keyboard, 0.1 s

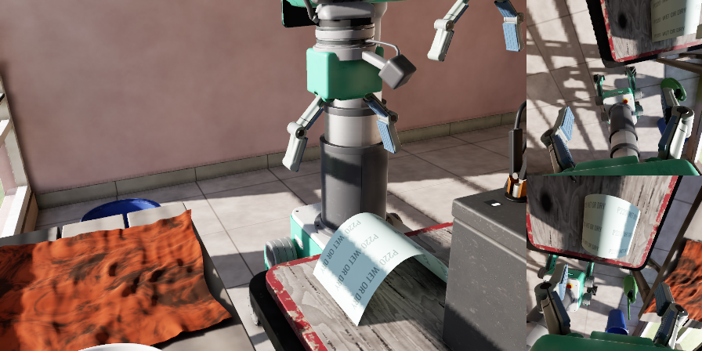R 86 203 548, -1 100 1, -94 0 -34, 116. L 297 110 693, 0 100 0, -94 0 -34, 116. Camera 975, -2 37 93, 100 6 0

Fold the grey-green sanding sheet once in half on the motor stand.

R> d11 f12 s11
